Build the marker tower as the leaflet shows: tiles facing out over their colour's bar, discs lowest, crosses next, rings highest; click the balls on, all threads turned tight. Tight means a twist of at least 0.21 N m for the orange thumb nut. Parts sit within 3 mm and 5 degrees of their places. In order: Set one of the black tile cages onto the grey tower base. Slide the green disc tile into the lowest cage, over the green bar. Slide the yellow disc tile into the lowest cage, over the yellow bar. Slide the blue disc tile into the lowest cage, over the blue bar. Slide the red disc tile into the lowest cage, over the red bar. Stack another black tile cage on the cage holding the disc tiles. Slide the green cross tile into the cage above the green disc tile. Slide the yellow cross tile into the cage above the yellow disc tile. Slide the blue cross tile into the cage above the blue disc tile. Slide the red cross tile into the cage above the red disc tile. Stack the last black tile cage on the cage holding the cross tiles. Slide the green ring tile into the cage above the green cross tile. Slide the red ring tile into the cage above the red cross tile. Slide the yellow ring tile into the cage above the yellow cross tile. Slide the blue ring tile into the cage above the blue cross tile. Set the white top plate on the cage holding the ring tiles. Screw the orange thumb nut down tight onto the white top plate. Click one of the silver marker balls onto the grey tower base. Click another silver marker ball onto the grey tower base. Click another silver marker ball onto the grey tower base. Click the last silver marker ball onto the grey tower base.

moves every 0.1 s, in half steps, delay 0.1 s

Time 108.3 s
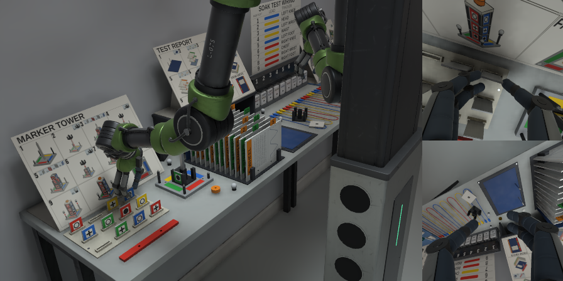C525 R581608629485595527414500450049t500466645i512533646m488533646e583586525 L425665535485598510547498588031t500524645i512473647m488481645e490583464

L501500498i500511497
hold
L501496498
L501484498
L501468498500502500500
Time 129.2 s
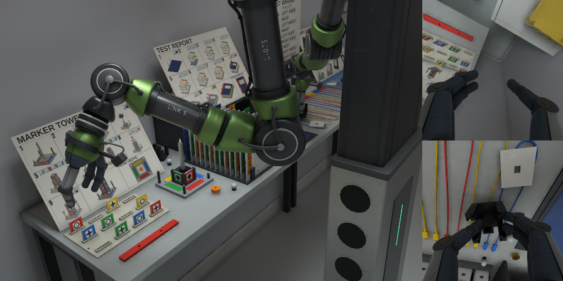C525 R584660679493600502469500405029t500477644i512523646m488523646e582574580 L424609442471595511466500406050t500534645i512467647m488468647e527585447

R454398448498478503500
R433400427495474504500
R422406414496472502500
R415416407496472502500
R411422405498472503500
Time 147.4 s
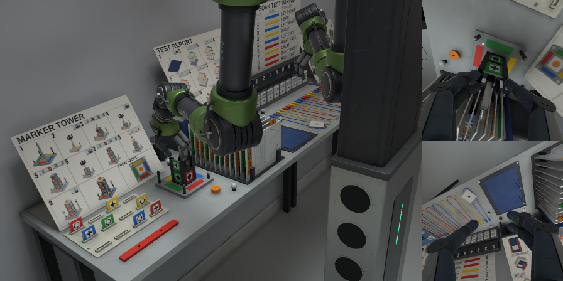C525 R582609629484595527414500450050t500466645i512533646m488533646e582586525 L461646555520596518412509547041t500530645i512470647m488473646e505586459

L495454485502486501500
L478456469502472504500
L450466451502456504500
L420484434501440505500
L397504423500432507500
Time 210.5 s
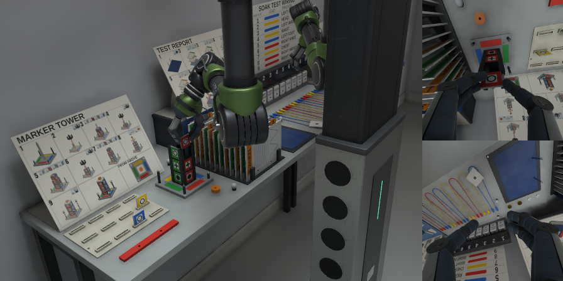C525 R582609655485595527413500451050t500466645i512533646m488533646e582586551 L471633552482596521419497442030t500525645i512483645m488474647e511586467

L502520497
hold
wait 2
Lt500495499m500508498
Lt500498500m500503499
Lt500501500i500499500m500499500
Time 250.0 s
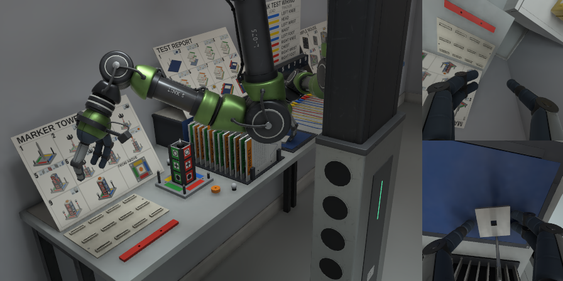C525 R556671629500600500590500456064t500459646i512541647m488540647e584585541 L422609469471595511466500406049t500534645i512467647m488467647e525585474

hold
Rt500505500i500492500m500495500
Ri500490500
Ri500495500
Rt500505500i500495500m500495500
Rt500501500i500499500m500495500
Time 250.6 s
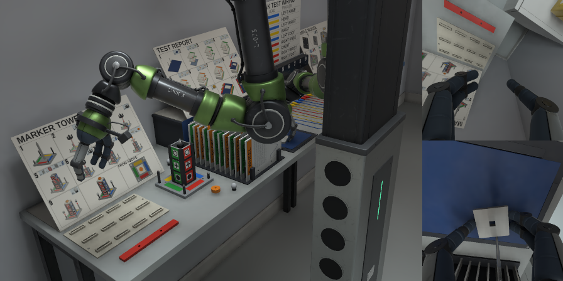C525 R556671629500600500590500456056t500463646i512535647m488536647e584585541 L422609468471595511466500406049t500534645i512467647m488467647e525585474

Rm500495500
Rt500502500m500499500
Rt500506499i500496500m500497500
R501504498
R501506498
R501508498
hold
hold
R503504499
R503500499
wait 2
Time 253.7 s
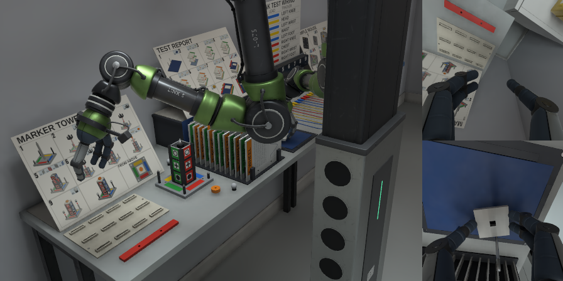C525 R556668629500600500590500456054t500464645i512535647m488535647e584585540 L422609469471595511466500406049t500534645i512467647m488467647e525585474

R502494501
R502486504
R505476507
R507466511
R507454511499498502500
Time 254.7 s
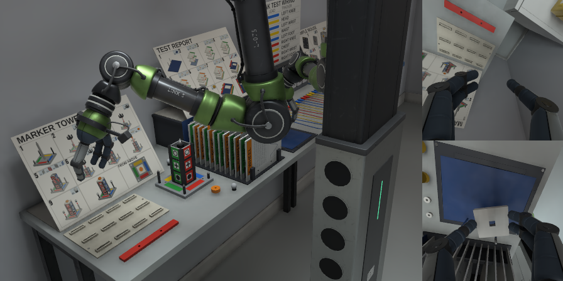C525 R557651631499600499592501462054t500463646i512534647m488535646e583585540 L422609469471595511466500406049t500534645i512467647m488467647e525585474

R477410484498480503500
R471412479498480503500
R463418472496478502500
R456424468496478502500
R450430462498476503500
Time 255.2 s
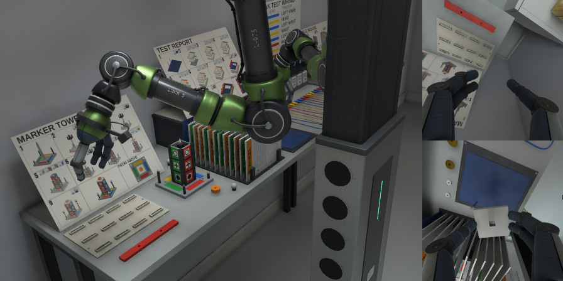C525 R551632627497600497597502476054t500463646i512534647m488535646e585585540 L422609469471595511466500406049t500534645i512467647m488467647e525585474

R446438458498476503500
R440448452498476503500
R436456447499476502500
R432464445501474503500
R432470442501474503500
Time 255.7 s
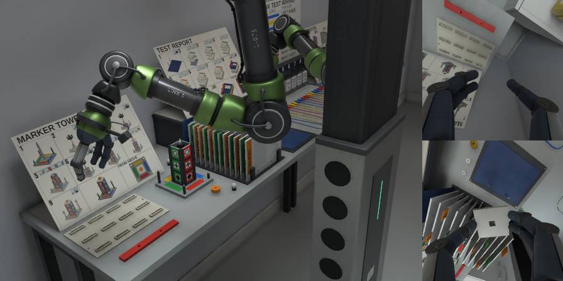C525 R537620617496600496600503495054t500463646i512534647m488535646e589585541 L422609469471595511466500406049t500534645i512467647m488467647e525585474

R431478440501476503500
R429484439501476503500
R429490439501476503500
R428492440502476501500
R428496440500476500500
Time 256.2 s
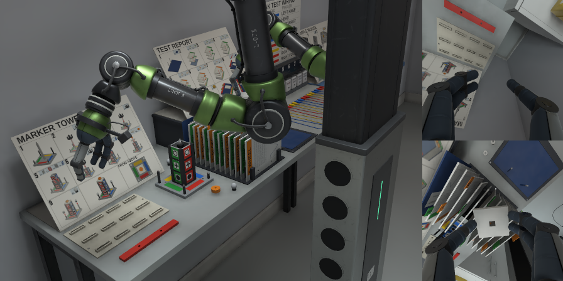C525 R522616604496600497599504514054t500463646i512534647m488535646e593585545 L422609469471595511466500406049t500534645i512467647m488467647e525585474

R426498439500476500500
R427500438502478501500
R427500438501478503500
R429502439501476503500
R429504439499476502500
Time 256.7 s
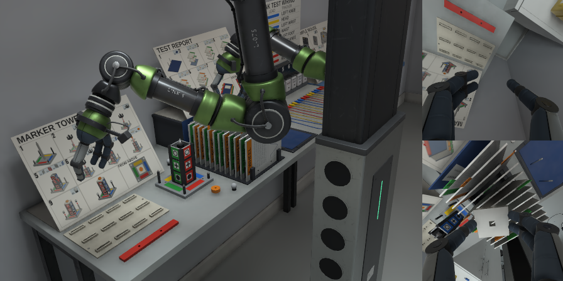C525 R505616591498600498595503531054t500463646i512534647m488535646e591586552 L422609469471595511466500406049t500534645i512467647m488467647e525585474

R429506439500476500500
R429506439500476500500
R428508440502476501500
R428510440502476501500
R429512439502474501500
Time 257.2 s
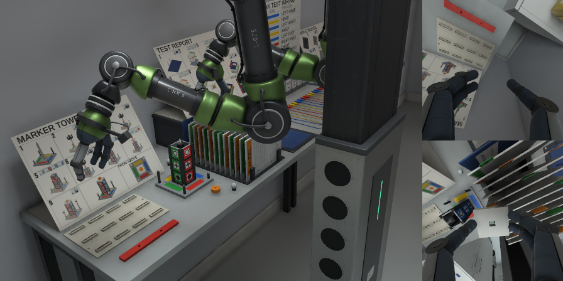C525 R489617578499600498587502548054t500463646i512534647m488535646e581587559 L422609469471595511466500406049t500534645i512467647m488467647e525585474

R429514439500474500500
R431520440500474500500
R434524442500474500500
R441528446502474501500
R449530452502476501500
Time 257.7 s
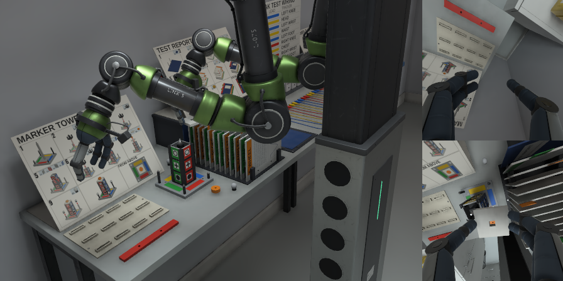C525 R473622564500600499576501565054t500463646i512534647m488535646e568586561 L422609469471595511466500406049t500534645i512467647m488467647e525585474

R461534464500478500500
R473532475500482500500
R486526485500488500500
R495518493500492500500
R499510497
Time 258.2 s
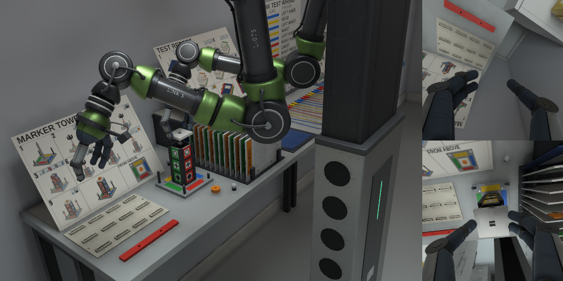C525 R465629558501600500566499575054t500463646i512534647m488535646e562585561 L422609468471595511466500406049t500534645i512467647m488467647e525585474

R501502498499498502500
hold
hold
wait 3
R503498502
hold
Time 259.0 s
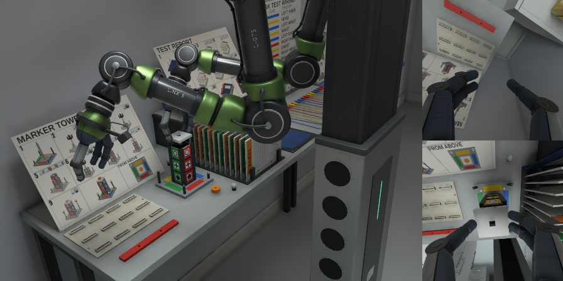C525 R465630558500600500565500576054t500463646i512534647m488535646e562585561 L422609468471595511466500406049t500534645i512467647m488467647e525585474

hold
R504500500
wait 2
R503504502502504501500
R504512505502506501500
R504520505
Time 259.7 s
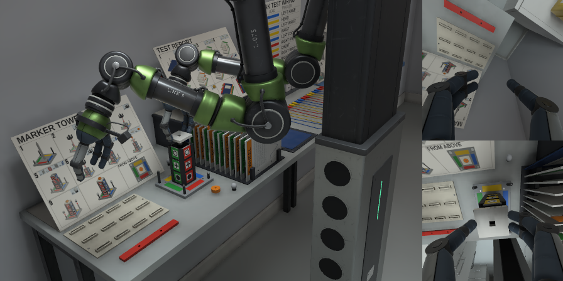C525 R465630558500600500566500575054t500463646i512534647m488535646e562585561 L422609468471595511466500406049t500534645i512467647m488467647e525585474

R503526502
R503526499
R503524499
R503514499
hold
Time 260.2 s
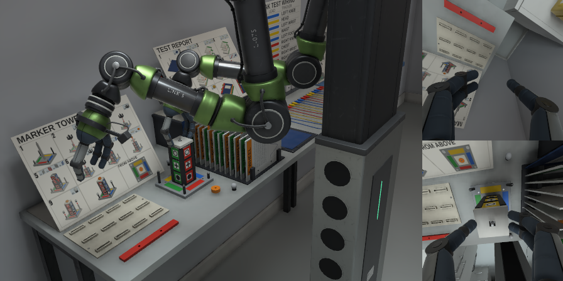C525 R465636558500600501567500574054t500463646i512534647m488535646e563585561 L422609468471595511466500406049t500534645i512467647m488467647e525585474

hold
Rt500504500i500497500m500498500
R503502499t500501500i500499500m500499500
Rt500499500i500501500m500501500
Rt500498500i500502500m500502500
Rt500497500i500504500m500504500
Rt500496500i500504500m500504500
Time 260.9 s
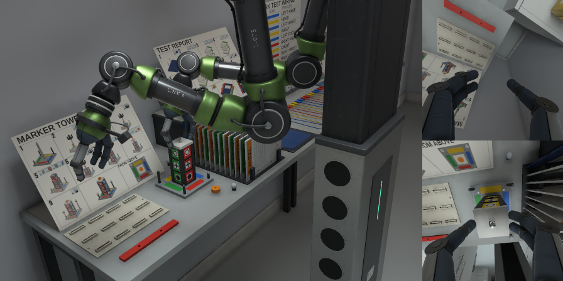C525 R465637558500600501567500574057t500462646i512536647m488536646e563585561 L422609468471595511466500406049t500534645i512467647m488467647e525585474

Ri500504500
Rm500502500
R503496499 Lt500496500i500505500m500505500
R503484499 L503494506498506496500t500495500m500506500
R503470502501498503500t500504500i500496500m500496500 L505490515495514493500t500495500i500505500
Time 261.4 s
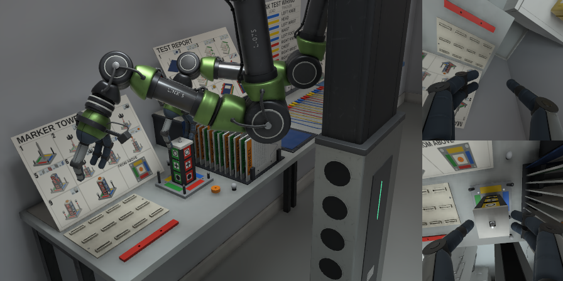C525 R465636558500600501567500574064t500458646i512540647m488540646e563585561 L422609469471595511465500406044t500531645i512470647m488470647e525585474

R508460507507486508500t500505500i500495500m500495500 L515490534491526488500i500503499m500503499
R516454516515472513500i500495500 L528496555488538481500t500494499i500505499m500505499
R536448534526454519500t500505500i500496500m500496500 L549510579487550479500t500499500i500501500m500500499
R558444556534440522500t500503499 L564522597486558476500m500499500
R581444576540430518500t500503500i500498500m500498500 L577534606489560475500
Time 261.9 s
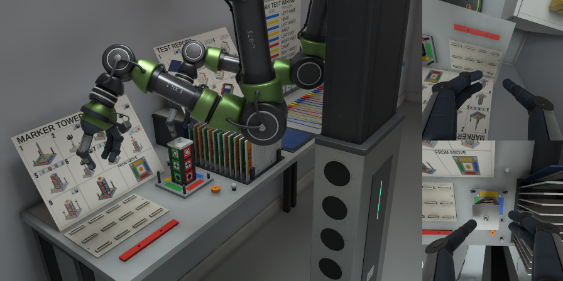C525 R470626564487598512547495588053t500465646i512534647m488534646e570586560 L429610482487599508439498421036t500527645i512474646m488474646e525585470

R596448590545428514500t500503500i500497500m500498500 L583542608491560476500
R606456597547430506500t500501500i500499500m500499500 L587550605496560479500
R609466599550434501500 L590556600498560483500
R611474600553438496500 L593562595501560487500
R613480601553442491500 L593566590501560489500
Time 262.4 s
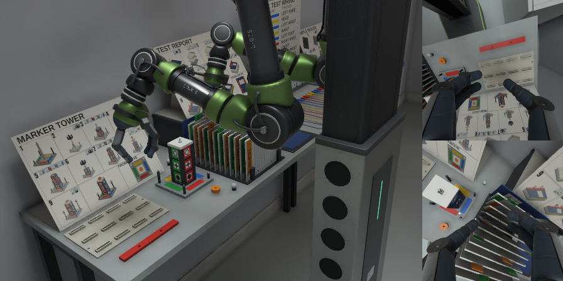C525 R492616586468588534499463593050t500466645i512533647m488533647e587587557 L448621505505600503410506456037t500528645i512474647m488473646e529584460

R613484601554446487500 L595568587504560493500
R613488601553448484500 L597570583506560494500
R613492601551452479500 L597572581506560497500
R613494604548454472500 L598576579505562499500
R612496606543456465500 L597580576506562501500
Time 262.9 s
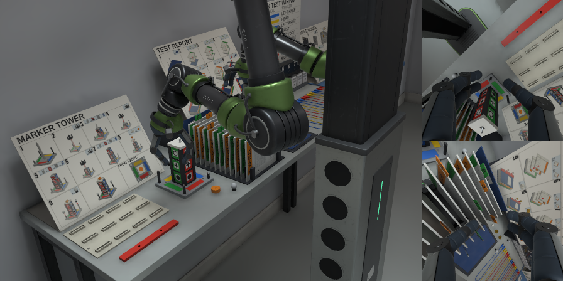C525 R516613608460576551459435565050t500466645i512533647m488533647e600584546 L469637523509600501400509501037t500528645i512474647m488473646e525582448

R610496607537456456500 L593584574505564503500
R611494605532456449500 L589588574504564505500
R612490603525454445500 L582590570503564506500
R614488602519452442500 L567586559504560509500
R618486600513450441500 L550576545504554509500
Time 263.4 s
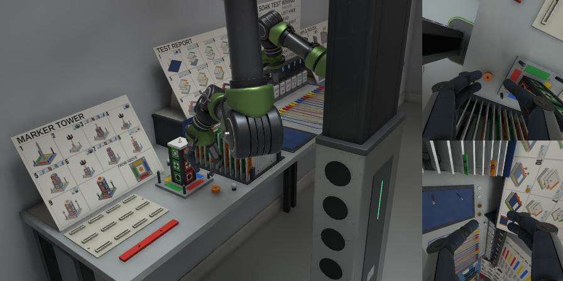C525 R540611631467577554420446528050t500466645i512533647m488533647e595584541 L487656539504600499412504548037t500528645i512474647m488473646e513583447

R624484594509444440500 L531558527505540507500
R627484589503438442500 L515538513504528505500
R629486581500432444500 L507520504
R626490574495430449500 L503508499502506501500
R610494558492432454500
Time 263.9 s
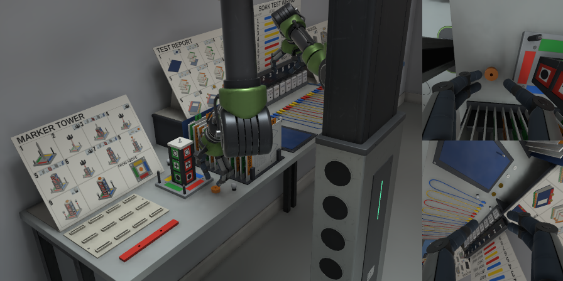C525 R567609650477588542403483482050t500466645i512533647m488533647e585586545 L491664543500600500424500565037t500528645i512474647m488473646e511583449

R588498543490438462500
R558500524489452471500 L500500500
R535500511490468481500
R517500503494484487500
hold
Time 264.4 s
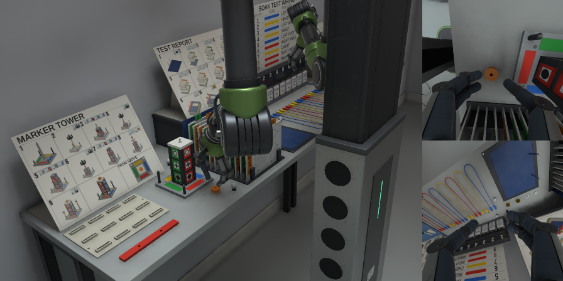C525 R580609655484595527413499451050t500466645i512533647m488533647e582587551 L491664543500600500424500565037t500528645i512474647m488473646e511583449

hold
R501498498
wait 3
R499498497
hold
R498500496
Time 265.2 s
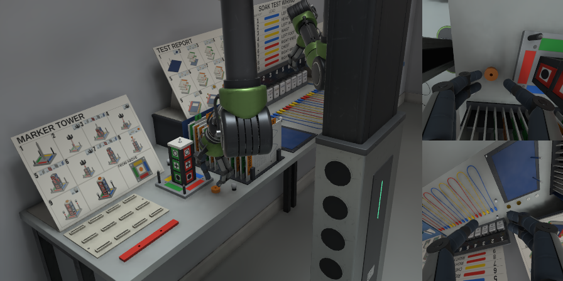C525 R580609655485595527413500451050t500466645i512533647m488533647e582587551 L491664543500600500424500565037t500528645i512474647m488473646e511583449

R499500497
hold
hold
L501508498
L502518497
L500530496
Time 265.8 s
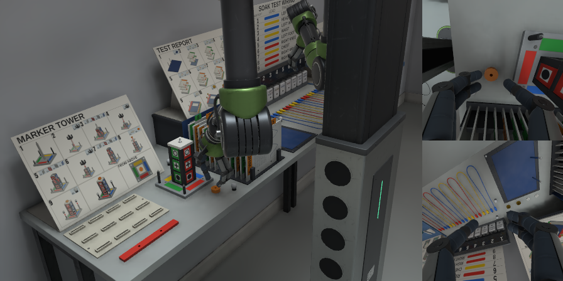C525 R580609655485595527413500451050t500466645i512533647m488533647e582587551 L491666543500600500424500565037t500528645i512474647m488473646e511583449

L500538496
L501534498
L501524498
L500512500
Lt500496500i500504500m500503500
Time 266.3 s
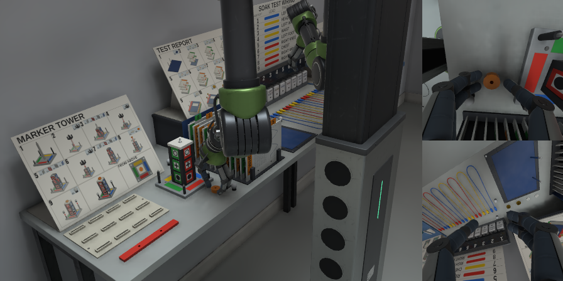C525 R580609655485595527413500451050t500466645i512533647m488533647e582587551 L491672542500600500424500565037t500528645i512474647m488473646e511584451

Lt500489500i500511500m500511500
L501500498t500497500i500502500m500502500
Lt500498500i500502500m500502500
Lt500500499i500501500m500505500
Lt500499500i500501500m500504500
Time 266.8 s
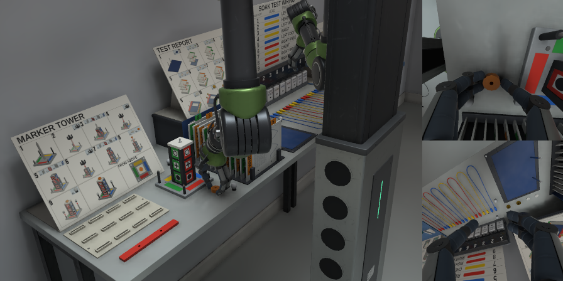C525 R580609655485595527413500451050t500466645i512533647m488533647e582587551 L491672542500600500424500565026t500522645i512479647m488479646e511584451

Lt500500501m500505500
Lt500499500i500502500m500500499
Lt500496499i500504499m500502499
Lt500495498i500505499m500502499
L501496498i500504499
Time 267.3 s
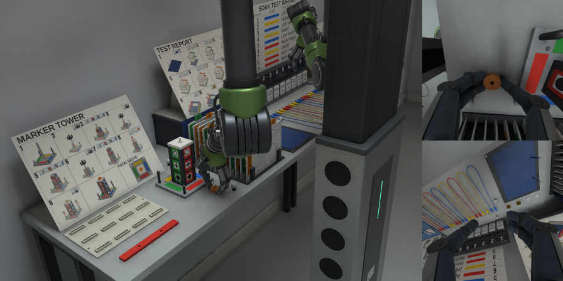C525 R580609655485595527413500451050t500466645i512533647m488533647e582587551 L491672542500600500424500565023t500521645i512480647m488482646e511584451

L501486498t500496499i500505499m500503500
L501474498t500495499m500504499
L502458497500496500500i500506498
L503442495500490500500m500504499
L500422496500476500500t500494498i500506498
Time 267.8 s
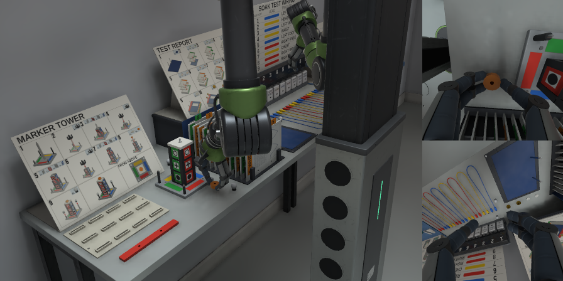C525 R580609655485595527413500451050t500466645i512533647m488533647e582587551 L491666542500600500423500563021t500520645i512481647m488483646e511583449

L494406499501464503500m500504499
L480388507501450503500t500493498i500506498m500505499
L467378513501440503500t500492498i500507498
L451376525502430501500m500506498
L439384534500426500500
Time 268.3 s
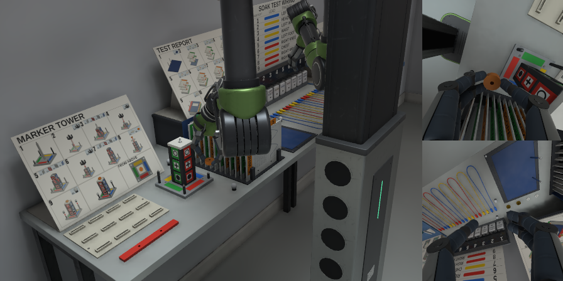C525 R580609655485595527413500451050t500466645i512533647m488533647e582587551 L486642544498600501405498530021t500520645i512481647m488483646e511584452

L422404548500426500500i500508498
L413426556498426499500
L415456555498434499500
L427482548499444497500
L449504533498460499500
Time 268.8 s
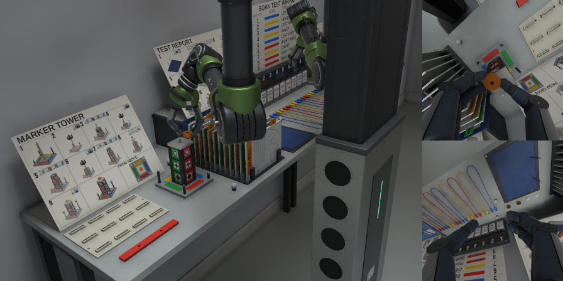C525 R580609655485595527413500451050t500466645i512533647m488533647e582587551 L469627555499600501402500478021t500520645i512481647m488483646e509587477

L468512519498474499500
L487510506
hold
hold
hold
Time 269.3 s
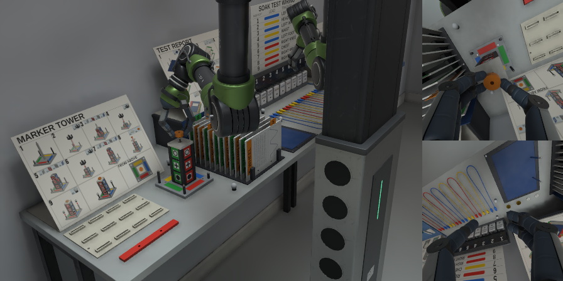C525 R580609655485595527413500451050t500466645i512533647m488533647e582587551 L465629558500600500406500467021t500520645i512481647m488483646e507586482

hold
hold
hold
hold
hold
L501506498
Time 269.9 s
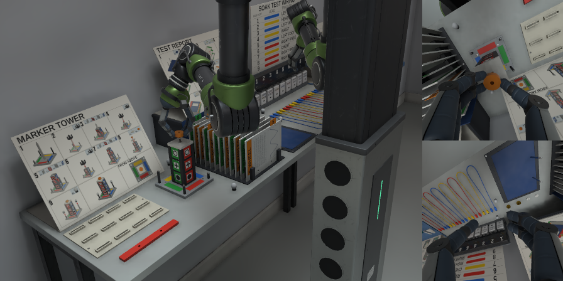C525 R580609655485595527413500451050t500466645i512533647m488533647e582587551 L465629558500600500406500467021t500520645i512481647m488483646e507586482

L501514498
L501518498
L501516498500506500500
L501510498501538498500
L501506498501574498500
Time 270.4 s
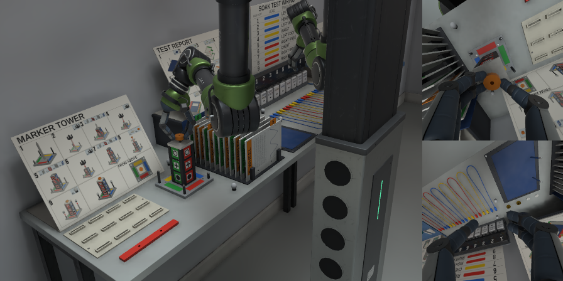C525 R580609655485595527413500451050t500466645i512533647m488533647e582587551 L465632558500600499404500473021t500520645i512481647m488483646e507587481

L502502497502600501500
L502498497502610501500
L502498497502614501500
L499498497502608501500
L499498497503574502500
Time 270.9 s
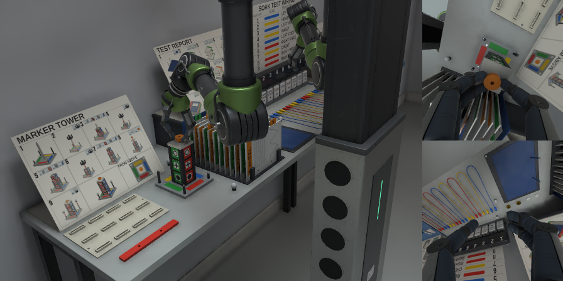C525 R580609655485595527413500451050t500466645i512533647m488533647e582587551 L465633558501600499414501552020t500520645i512481647m488484646e511587470

L499498497503538502500
hold
hold
hold
Lt500495498i500506498m500504499
Lt500498499i500502499m500501499
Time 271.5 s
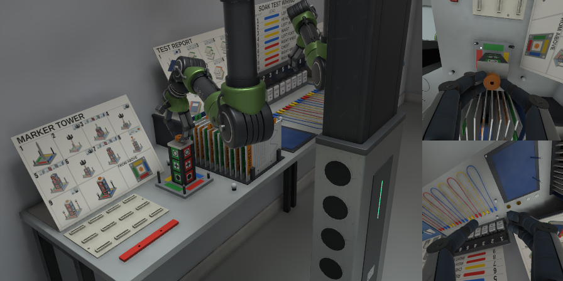C525 R580609655485595527413500451050t500466645i512533647m488533647e582587551 L465633558500600500424500565022t500520645i512480647m488483646e512586468

Lt500501500i500499500m500499500
Lt500502500i500498500m500498500
Lt500503500i500498500m500498500
hold
L500500493500498500500t500501500i500499500m500499500
L493500473500490500500
L490500457500480500500
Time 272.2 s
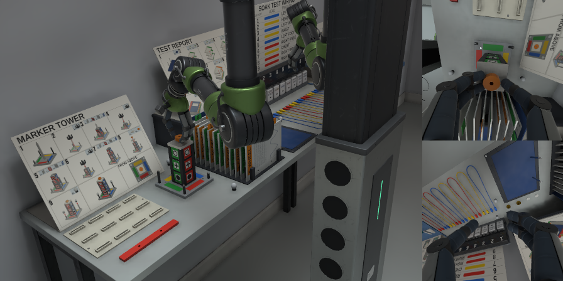C525 R580609655485595527413500451050t500466645i512533647m488533647e582587551 L465633557500600500423500564027t500523645i512478647m488480646e513586467

L501498478500474500500
L522498515500472500500m500499500
L533498547500472500500
L531500559500472500500
L507500552500472500500
